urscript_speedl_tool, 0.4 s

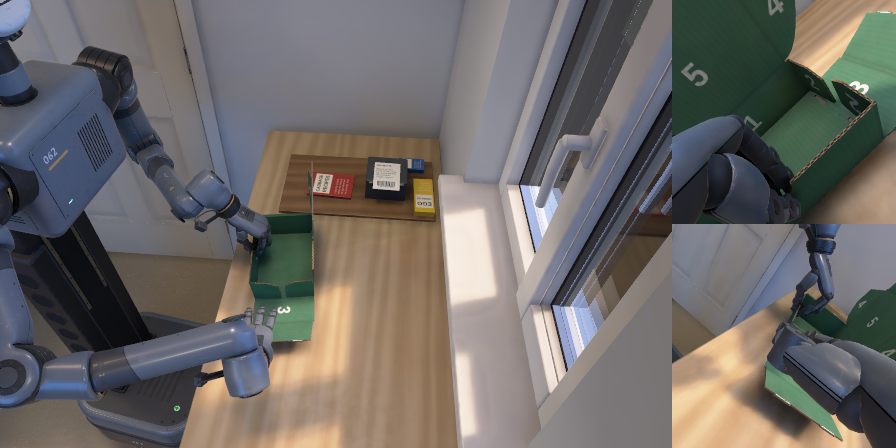R -174 989 512, -1 100 10, -2 -10 100, 41, tips 65 91 69, 34 145 94, 6 153 101, -22 144 97. L -212 1018 833, -5 100 0, -99 -5 11, 0, tips 17 -39 124, 24 -53 125, 6 -51 123, -13 -49 121. Base. Camera 1896, 0 74 67, 100 0 0

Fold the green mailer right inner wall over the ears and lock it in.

speedl(in_tool([0.004, -0.160, 0.086, -0.33, 0.01, 0.02]), a=5) # right
rq_move(145) # right
set_thumb([0.000, 0.000, 0.000]) # right
set_index([0.000, 0.000, 0.000]) # right
set_middle([0.000, 0.000, 0.000]) # right
set_ring([0.000, 0.000, 0.000]) # right
speedl(in_tool([0.000, 0.000, 0.000, 0.00, 0.00, 0.00]), a=5) # left
rq_move(255) # left
set_thumb([0.000, 0.000, 0.000]) # left
set_index([0.000, 0.000, 0.000]) # left
set_middle([0.000, 0.000, 0.000]) # left
set_ring([0.000, 0.000, 0.000]) # left
set_base([0.000, 0.000, 0.000])
